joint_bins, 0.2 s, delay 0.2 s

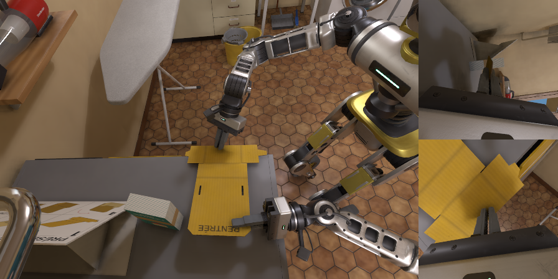R joints 63 34 -56 98 -121 82 20, 547 -111 907, 42 26 -87, 54 -84 0, 5. L joints 38 41 -49 107 -26 -35 -32, 606 154 976, 97 -24 6, -14 -31 94, 2. Torso joints 349. Base. Camera 649 262 1552, -10 -53 -84, -93 36 -11

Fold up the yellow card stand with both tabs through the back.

130 135 130 133 144 132 105 118 133 130 123 131 126 125 118 0 128 128 128 128
